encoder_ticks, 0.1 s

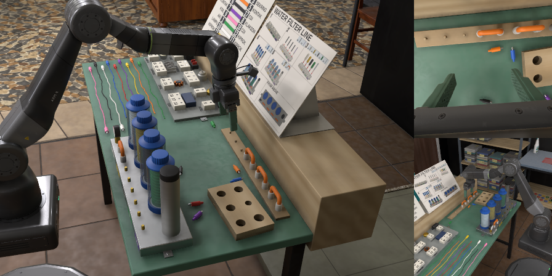R joints -10 44 56 0 71 6, 704 43 179, 13 2 -99, 7 -100 -1, 86. Torso joints 395. Base. Camera 330 -1165 957, 21 80 -56, 97 -23 2
1937,2554,2690,2043,2860,2114,86,395,0,0,2048

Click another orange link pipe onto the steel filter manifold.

1949,2612,2622,2042,2863,2101,86,395,0,0,2048
